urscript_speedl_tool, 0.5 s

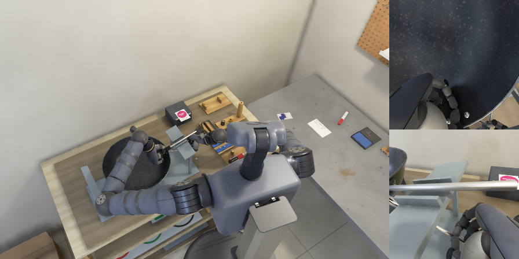R -17 1386 951, -49 79 -37, -54 6 84, 0, tips 18 42 105, 19 56 107, 7 45 63, -11 43 56, -22 42 51. L -118 1311 888, 73 52 43, 35 -84 42, 0, tips 18 -35 106, 21 -54 108, 7 -45 62, -10 -42 56, -22 -41 51. Base. Camera 1478, 1 78 62, 100 -2 0

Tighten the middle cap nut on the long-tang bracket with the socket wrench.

speedl(in_tool([-0.001, -0.005, -0.001, 0.52, 0.00, 0.08]), a=5) # right
rq_move(255) # right
set_thumb([0.000, 0.000, 0.000]) # right
set_index([0.000, 0.000, 0.000]) # right
set_middle([0.000, 0.000, 0.000]) # right
set_ring([0.000, 0.000, 0.000]) # right
set_little([0.000, 0.000, 0.000]) # right
speedl(in_tool([0.002, -0.002, 0.001, 0.00, 0.04, 0.71]), a=5) # left
rq_move(255) # left
set_thumb([0.000, 0.000, 0.000]) # left
set_index([0.000, 0.000, 0.000]) # left
set_middle([0.000, 0.000, 0.000]) # left
set_ring([0.000, 0.000, 0.000]) # left
set_little([0.000, 0.000, 0.000]) # left
set_base([0.000, 0.000, 0.000])
